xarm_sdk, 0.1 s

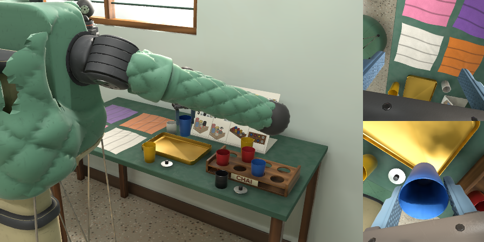R 650 -184 973, 0 0 -100, 68 -74 0, 59. L 679 361 1223, 0 0 -100, 100 -7 0, 110. Base. Camera -738 -871 1626, 82 42 -39, 46 -89 1
right.set_servo_cartesian([649.9, -183.9, 972.5, -180.0, 0.0, 42.6])
right.set_gripper_position(455)
left.set_servo_cartesian([679.0, 361.0, 1223.5, 179.8, 0.2, 86.1])
left.set_gripper_position(850)
base.move(0.0, 0.0, 0.0)

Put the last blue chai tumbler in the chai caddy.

right.set_servo_cartesian([662.8, -226.7, 972.4, -180.0, 0.0, 41.7])
right.set_gripper_position(423)
left.set_servo_cartesian([679.0, 361.1, 1223.3, 179.7, 0.1, 86.2])
